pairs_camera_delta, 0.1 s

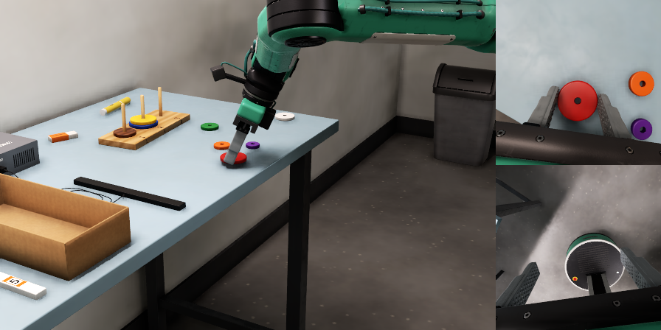R 508 -413 1616, 0 93 36, 96 -9 25, 110. L -30 -26 1423, -39 84 38, 12 -36 93, 53. Camera 510, 0 -93 -36

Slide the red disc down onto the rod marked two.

R: position x=+0 y=+0 z=+0 rotation rx=+0.0 ry=+0.0 rz=+0.1 | L: position x=-18 y=-29 z=+7 rotation rx=+0.0 ry=+0.0 rz=+0.1 grip=-11
